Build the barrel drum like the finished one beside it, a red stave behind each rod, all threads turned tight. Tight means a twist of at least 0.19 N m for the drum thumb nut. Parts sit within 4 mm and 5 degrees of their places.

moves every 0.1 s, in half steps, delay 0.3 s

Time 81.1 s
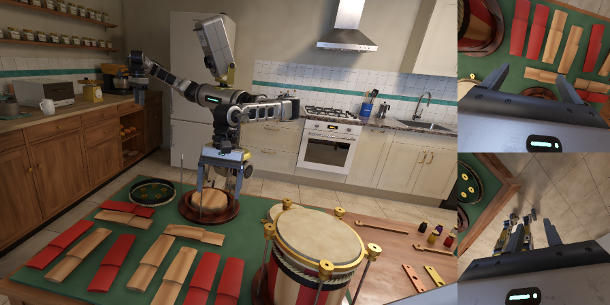C521 R392561556500600500426500567039e386521626 L498589396495597476402500520083e552535460

R500500500 L496602478e471536492
L496600484
L499590489
L499576496
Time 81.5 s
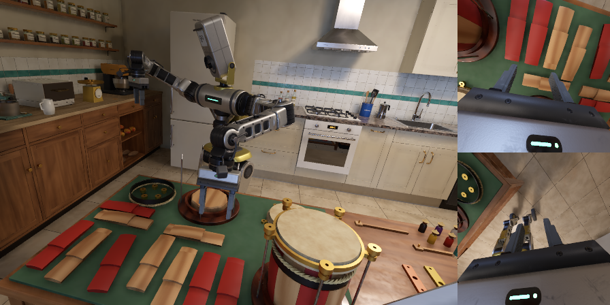C521 R392561556500600500426500567039e386521626 L497607392495597477402500520066e547541458

L500562500
L500534500
L500512500
hold
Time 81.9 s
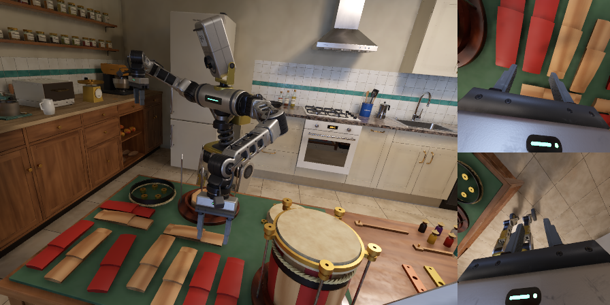C521 R392561556500600500426500567039e386521626 L497624390495597477402500520066e543549457

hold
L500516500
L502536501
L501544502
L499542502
